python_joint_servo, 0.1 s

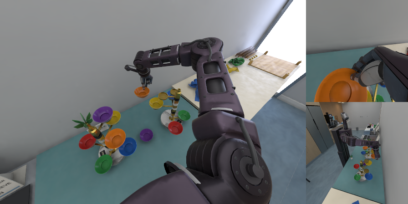R joints 108 49 -122 88 83 -71 91, 542 -283 279, -20 25 -95, 61 -73 -32, 0, tips 12 36 104, 19 46 105, 5 44 105, -9 35 47, -18 35 43. Torso joints 730. Base. Head -36 49. Camera 115 -48 708, 53 -38 -76, -58 -81 0
arm.servo_j([1.884, 0.858, -2.136, 1.544, 1.456, -1.237, 1.580])
arm.gripper.move(0.000)
arm.move_thumb(0.012, 0.036, 0.104)
arm.move_index(0.019, 0.046, 0.105)
arm.move_middle(0.005, 0.044, 0.105)
arm.move_ring(-0.009, 0.035, 0.047)
arm.move_little(-0.018, 0.035, 0.043)
torso.move(0.730)
base.move(0.000, 0.000, 0.000)
head.move(-0.620, 0.860)

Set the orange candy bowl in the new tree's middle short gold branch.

arm.servo_j([2.001, 0.935, -2.091, 1.533, 1.523, -1.315, 1.278])
arm.move_thumb(0.017, 0.067, 0.084)
arm.move_index(0.016, 0.028, 0.096)
arm.move_middle(0.003, 0.029, 0.095)
head.move(-0.619, 0.860)
